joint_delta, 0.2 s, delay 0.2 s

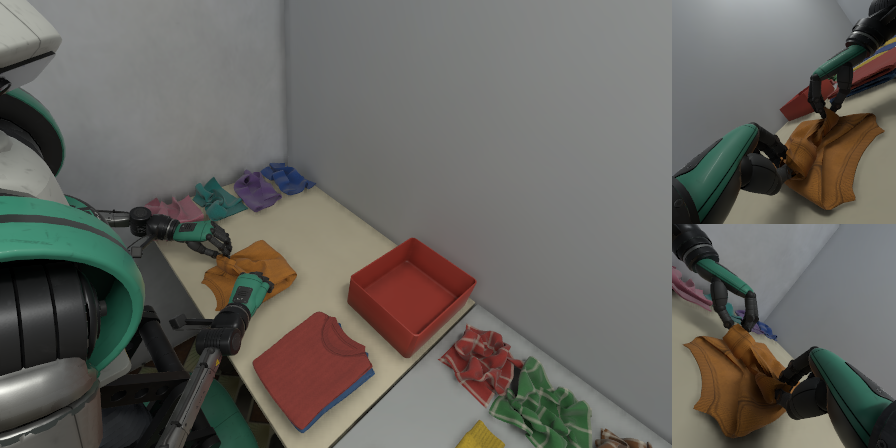R joints -19 30 -34 120 -4 -12 14, 341 -5 44, 46 36 -81, 63 52 58, 0, tips 16 43 122, 21 58 125, 4 58 125, -13 52 122, -27 54 109. L joints -35 40 -5 121 108 -16 -86, 336 151 48, 44 -38 -81, -61 53 -58, 0, tips 16 -45 122, 21 -60 125, 4 -56 124, -13 -54 122, -27 -56 109. Torso joints 311. Base. Camera 110 -499 707, 55 54 -63, 74 -67 8

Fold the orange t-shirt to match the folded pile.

R495499503499498508500500t501512495i499490496m500495498l500500500 L496484508500490486499500t501491496i499511496m500501500 B500500500
